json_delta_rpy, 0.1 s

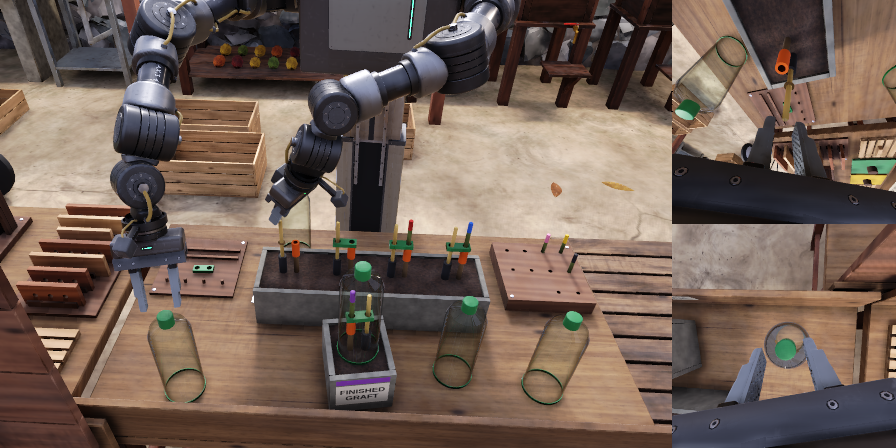R 760 -318 1032, 33 11 -94, 32 -95 0, 44. L 511 -161 1041, -20 -40 -89, 90 -44 0, 21. Base. Camera 1316 35 1689, -77 -8 -63, -11 99 2

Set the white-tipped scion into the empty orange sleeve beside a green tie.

{"right": {"position": {"x": -5.3, "y": 1.1, "z": 14.3}, "rotation": {"roll": -0.1, "pitch": 0.3, "yaw": -2.4}}, "left": {"position": {"x": -1.8, "y": 7.3, "z": 17.1}, "rotation": {"roll": 0.5, "pitch": -0.2, "yaw": -0.7}}}
